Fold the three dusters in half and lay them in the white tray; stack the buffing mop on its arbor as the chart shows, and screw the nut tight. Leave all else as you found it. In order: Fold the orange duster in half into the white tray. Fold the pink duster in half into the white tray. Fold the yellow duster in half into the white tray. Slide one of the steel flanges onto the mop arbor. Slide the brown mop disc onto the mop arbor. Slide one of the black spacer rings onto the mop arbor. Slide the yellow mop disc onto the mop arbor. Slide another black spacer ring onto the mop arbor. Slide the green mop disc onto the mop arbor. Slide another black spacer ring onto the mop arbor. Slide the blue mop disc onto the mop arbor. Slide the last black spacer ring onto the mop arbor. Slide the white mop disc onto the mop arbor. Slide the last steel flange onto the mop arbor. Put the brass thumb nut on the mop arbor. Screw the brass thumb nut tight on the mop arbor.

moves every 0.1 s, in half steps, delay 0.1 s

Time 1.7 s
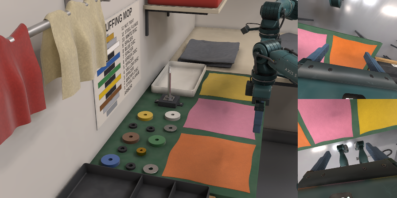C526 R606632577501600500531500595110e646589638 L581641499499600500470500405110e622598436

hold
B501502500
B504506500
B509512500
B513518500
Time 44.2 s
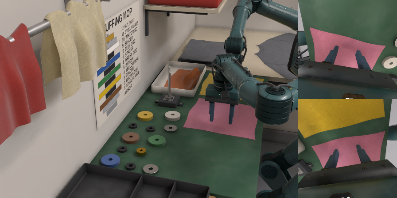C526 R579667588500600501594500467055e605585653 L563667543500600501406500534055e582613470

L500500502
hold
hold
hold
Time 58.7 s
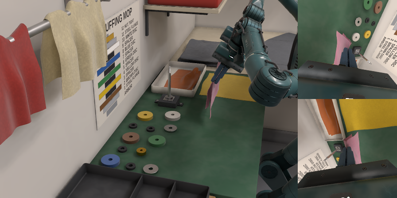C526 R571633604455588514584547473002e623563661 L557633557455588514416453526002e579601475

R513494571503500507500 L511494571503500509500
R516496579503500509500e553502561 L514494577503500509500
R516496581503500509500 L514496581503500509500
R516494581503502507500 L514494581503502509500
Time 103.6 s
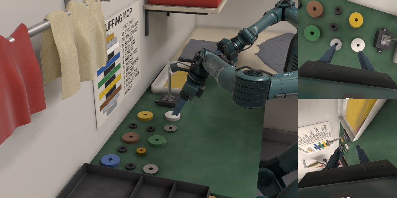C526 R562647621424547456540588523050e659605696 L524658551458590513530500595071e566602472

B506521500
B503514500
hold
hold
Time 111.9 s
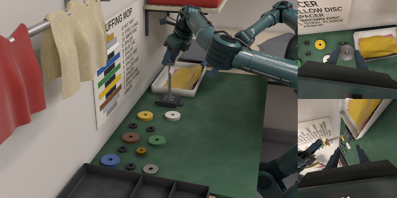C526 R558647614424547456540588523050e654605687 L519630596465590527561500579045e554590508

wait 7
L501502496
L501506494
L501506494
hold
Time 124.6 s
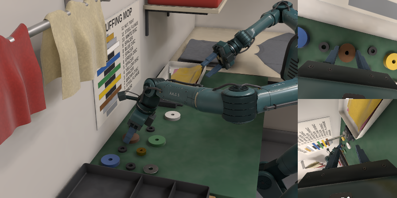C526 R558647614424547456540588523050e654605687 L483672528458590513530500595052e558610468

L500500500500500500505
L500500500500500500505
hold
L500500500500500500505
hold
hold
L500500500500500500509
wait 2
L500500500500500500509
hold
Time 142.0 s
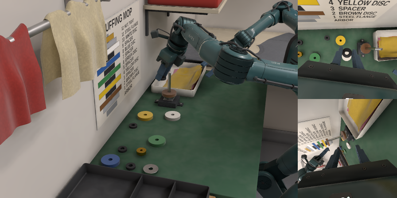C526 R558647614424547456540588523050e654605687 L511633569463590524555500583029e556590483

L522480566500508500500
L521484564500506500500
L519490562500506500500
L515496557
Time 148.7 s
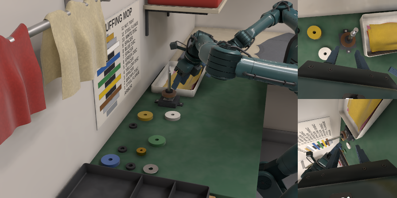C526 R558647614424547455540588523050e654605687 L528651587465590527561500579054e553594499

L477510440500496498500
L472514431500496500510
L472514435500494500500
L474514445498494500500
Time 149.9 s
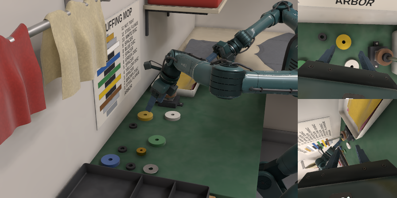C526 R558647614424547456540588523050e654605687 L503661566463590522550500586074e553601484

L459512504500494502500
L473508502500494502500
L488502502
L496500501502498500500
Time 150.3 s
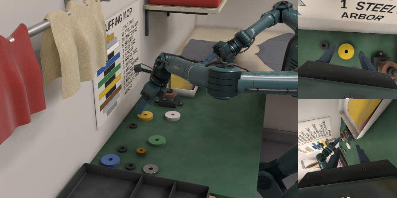C526 R558647614424547456540588523050e654605687 L495664566461590520547500588074e552604489

hold
hold
hold
L500512500
L500522500e499500504
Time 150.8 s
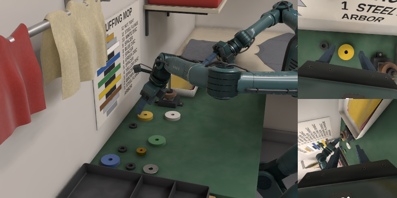C526 R558647614424547456540588523050e654605687 L495664567461590521546500589074e552605490

L500526502e499502506
L500520502e497508508
L500518502
L500516500
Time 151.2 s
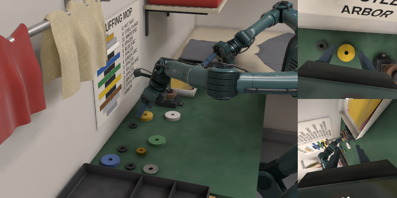C526 R558647614424547456540588523050e654605687 L495669567461590521546500589074e552606491

L500514500
L500510500
hold
hold
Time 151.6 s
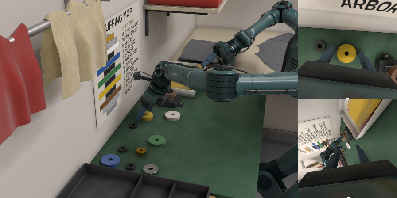C526 R558648614424547456540588523050e654605687 L495672567461590521546500589074e551607491

L500500500500500500497
hold
L500500500500500500497
hold
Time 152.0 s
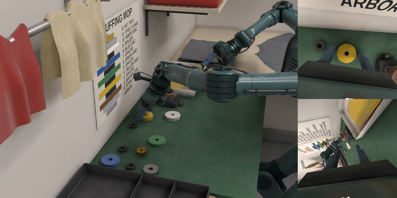C526 R558647614424547456540588523050e654605687 L495672567461590521546500589071e551607491

L500500500500500500497
hold
L500500500500500500497
hold
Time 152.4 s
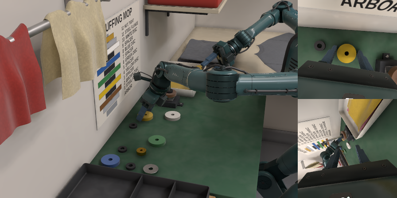C526 R558647614424547456540588523050e654605687 L495672567461590521546500589065e551607491

L500500500500500500497
hold
L500500500500500500497
hold
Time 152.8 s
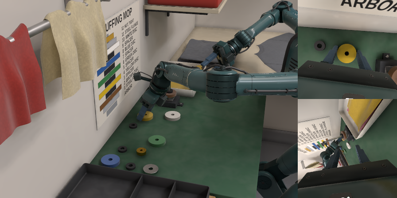C526 R558647614424547456540588523050e654605687 L495672567461590521546500589059e551607491

hold
hold
L500488500
L500474500
L500464500500500500497
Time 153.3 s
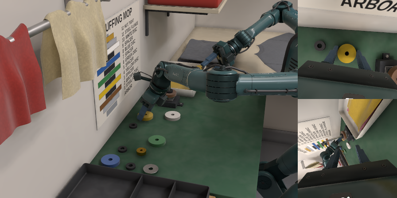C526 R558648614424547456540588523050e654605687 L495671567461590521546500589056e552607491

L502460500498500500496
L508450501500504500509
L514440500500508500497
L523428495500508500500
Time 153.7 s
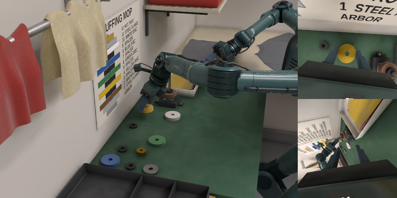C526 R558648614424547456540588523050e654605687 L495662567461590521547500588055e552603490

L533422493500508500500e512458476
L539420494500508500496
L539422496498508500509
L533434499500510498500
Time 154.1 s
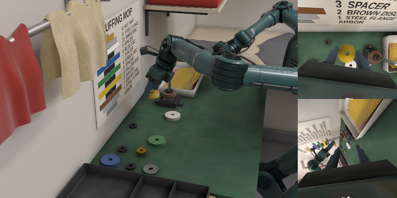C526 R558647614424547456540588523050e654605687 L502645566462590523553500585053e554595484

L528446504500510498497
L526460518500506500509
L525468536500504500500
L528476555498504500500e497480544
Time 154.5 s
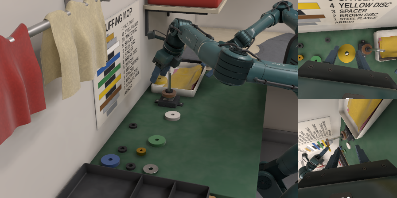C526 R558647614424547456540588523050e654605687 L509633567464590526558500582054e556590483

L530480569500504500500e497476558
L527486573500504500500
L524492568
L519496562500502500500
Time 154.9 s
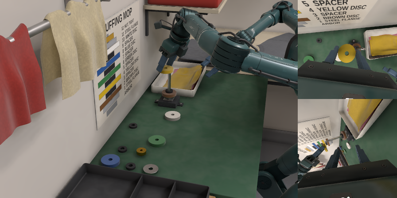C526 R558647614424547456540588523050e654605687 L515629581465590526560500580054e555586495

L514500553
L510504542
L505506533
L503508521
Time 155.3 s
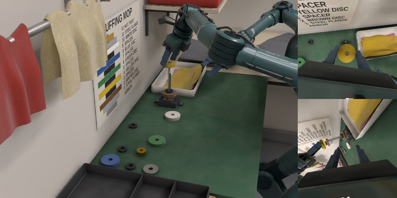C526 R558647614424547456540588523050e654605687 L518629593466590526561500579054e555586505

L503510509
hold
L500502500
hold
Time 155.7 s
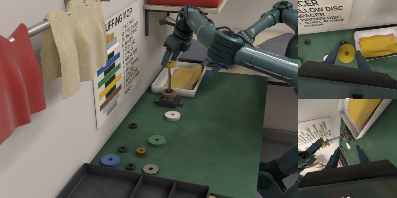C526 R558647614424547456540588523050e654605687 L519630596466590527561500579054e555587508

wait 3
L500498500
L500502500
L500506502e502496500
L500514500
L500518500
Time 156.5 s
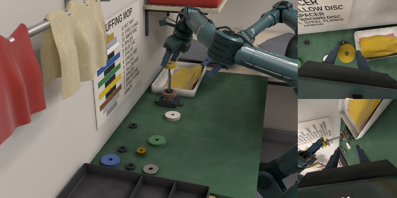C526 R558647614424547456540588523050e654605687 L519631596466590526561500579054e555587508

L500522500
L500520500
L500516500
L500514500
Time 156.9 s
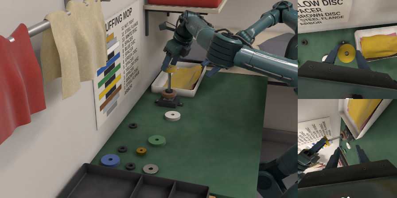C526 R558647614424547456540588523050e654605687 L519635596466590526561500579054e555588508

L500512500
L500512500
L500514500
L500516500
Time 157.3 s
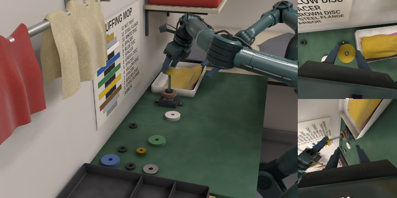C526 R558647614423547456540588523050e654605687 L519637596465590527561500579054e554589508

L500518500
hold
hold
hold
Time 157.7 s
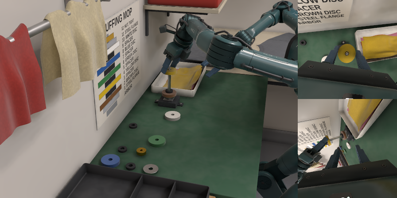C526 R558647614423547456540588523050e654605687 L519637596465590527561500579054e554589507

L500506500
L500488500
L500486498
L500490498
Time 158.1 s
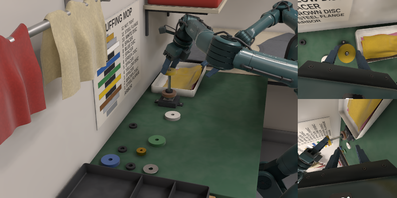C526 R558647614424547456540588523050e654605687 L519638596465590527561500579054e554590508

hold
hold
L500502502
L500504502
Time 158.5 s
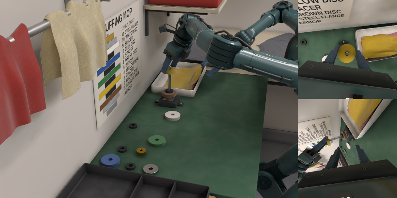C526 R558647614424547456540588523050e654605687 L519637595466590527561500579054e554589507

L500506500
L500508498
hold
hold
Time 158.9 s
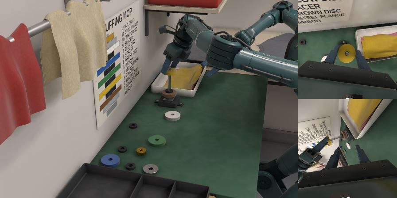C526 R558647614424547456540588523050e654605687 L519638596465590527561500579054e554590507

hold
L500504500
L500508500
L500514500
L500516500
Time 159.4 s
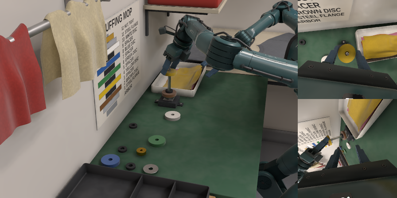C526 R558647614424547456540588523050e654605687 L519639596466590527561500579054e554590507

L500520500
L500526500e500502500
L500532500e498508500
L500536500e496516499
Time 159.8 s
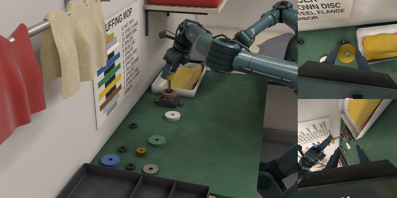C526 R558647614424547456540588523050e654605687 L519644596466590527561500579054e553592507

L500540500e496518499
L500540500
L500532500
L500524500
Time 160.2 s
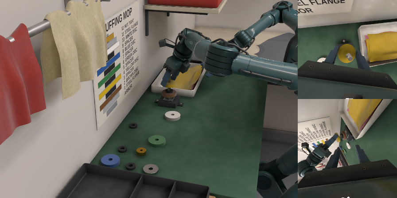C526 R558647614424547456540588523050e654605687 L518652596465590527561500579054e553595507

L500516500
L500510500
L500506500
L500504500
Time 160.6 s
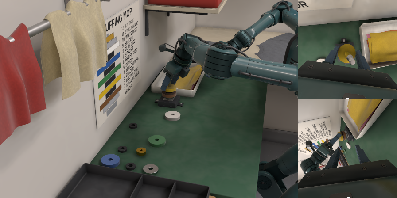C526 R558647614424547456540588523050e654605687 L518656596465590527561500579054e552597508

hold
hold
hold
hold
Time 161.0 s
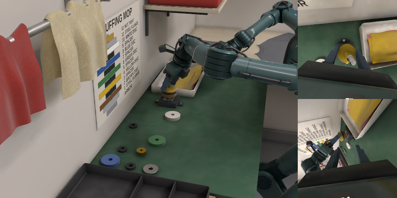C526 R558647614424547456540588523050e654605687 L518656596465590527561500579054e552598508

L500500500500500500519
hold
hold
hold
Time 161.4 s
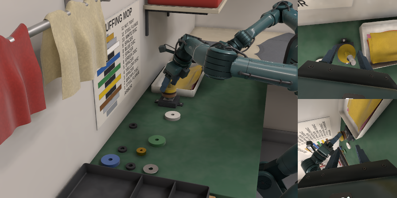C526 R558647614424547456540588523050e654605687 L518656596465590527561500579068e552598508

hold
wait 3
L505488497
L511478492
L527470482
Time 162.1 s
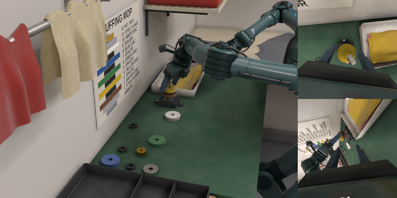C526 R558648614424547456540588523050e654605687 L519655595465590527561500579073e552597507

L538468476
L539472470
L533480467500500500497
L514492460500496500496e504488460
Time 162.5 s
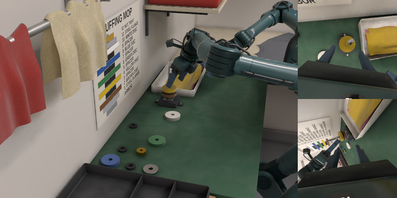C526 R558647614424547455540588523050e654605687 L526649591465590527561500579073e553593501

L491502452500492500500e504492460
L479510442500490498497
L474512435500490498500
L474516433498490500497
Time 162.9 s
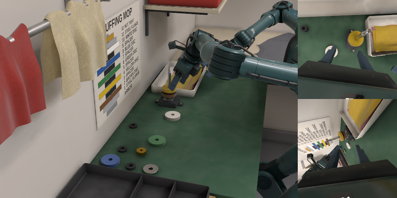C526 R558647614424547455540588523050e654605687 L526649580464590526557500582066e554592492

L473516437498490500500
L470516445500490500497
L465516452500490500500
L458518459500490500497e505506481
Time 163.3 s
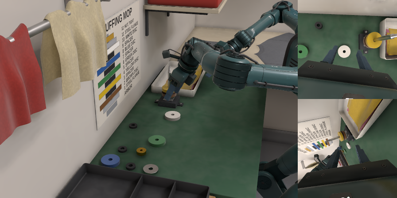C526 R558647614424547456540588523050e654605687 L519652567462590522551500586060e555595481

L449520464500490500500
L442520467500492500497
L438522468500492500500
L434522470500492500497
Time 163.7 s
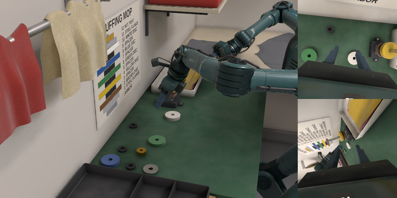C526 R558647614424547456540588523050e654606687 L509656558461590520545500589054e556597477

L433520474500490502500
L437520478500490502497
L440518481500492500500
L448516484500492500497
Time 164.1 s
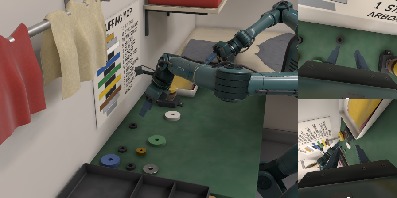C526 R558647614424547456540588523050e654606687 L495661552459590517538500592048e555601479

L457512487500490502500
L469508491500492502500
L479504495500492500500
hold
